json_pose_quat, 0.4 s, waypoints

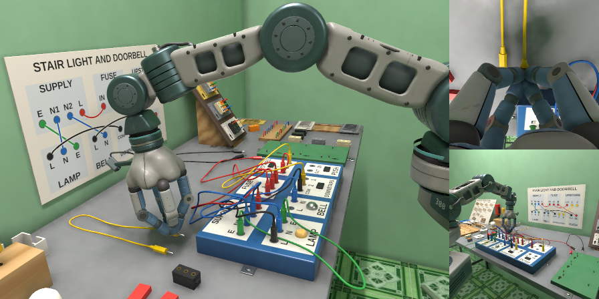R 665 -133 45, -16 10 -98, -97 -22 13, 1, tips 0 -12 158, 13 0 159, 0 8 157, -10 0 157. Base. Camera 651 449 396, -16 -93 -33, -98 18 -5
{"arm": {"position": [0.665, -0.133, 0.045], "rotation": [0.010, 0.777, -0.623, -0.095], "gripper": 0.001, "thumb": [0.000, -0.012, 0.158], "index": [0.013, 0.000, 0.159], "middle": [0.000, 0.008, 0.157], "ring": [-0.010, 0.000, 0.157]}, "base": [0.000, 0.000, 0.000]}

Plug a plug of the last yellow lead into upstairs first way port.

{"arm": {"position": [0.655, -0.145, 0.127], "rotation": [0.000, 0.782, -0.623, -0.014], "gripper": 0.000, "thumb": [0.000, 0.011, 0.145], "index": [-0.020, 0.000, 0.137], "middle": [0.000, -0.020, 0.137], "ring": [0.019, 0.000, 0.138]}, "base": [0.000, 0.000, 0.001]}
